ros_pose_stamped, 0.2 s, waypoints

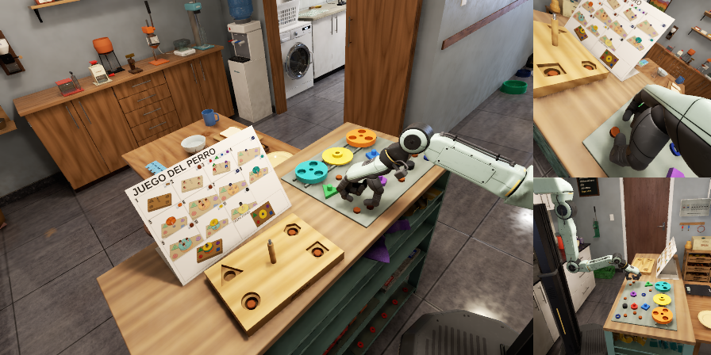R 504 -42 942, 1 12 -99, 100 -8 0, 16, tips 22 31 128, 23 81 130, 8 53 90, -13 48 80. Base. Camera 388 665 1590, 42 -69 -59, -89 -43 -13
pose: {position: {x: 0.5042, y: -0.0419, z: 0.9416}, orientation: {x: -0.734, y: -0.677, z: -0.044, w: 0.043}}
gripper: {position: 0.0163}
thumb: {thumb_x: 0.0220, thumb_y: 0.0314, thumb_z: 0.1284}
index: {index_x: 0.0229, index_y: 0.0810, index_z: 0.1301}
middle: {middle_x: 0.0081, middle_y: 0.0526, middle_z: 0.0899}
ring: {ring_x: -0.0134, ring_y: 0.0483, ring_z: 0.0800}
base: {forward: 0.0000, left: 0.0000, turn_left: 0.000}

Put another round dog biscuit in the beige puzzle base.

pose: {position: {x: 0.5096, y: -0.0391, z: 0.9265}, orientation: {x: -0.734, y: -0.677, z: -0.043, w: 0.043}}
gripper: {position: 0.0142}
thumb: {thumb_x: 0.0220, thumb_y: 0.0334, thumb_z: 0.1284}
index: {index_x: 0.0229, index_y: 0.0790, index_z: 0.1301}
middle: {middle_x: 0.0081, middle_y: 0.0526, middle_z: 0.0879}
ring: {ring_x: -0.0133, ring_y: 0.0483, ring_z: 0.0780}
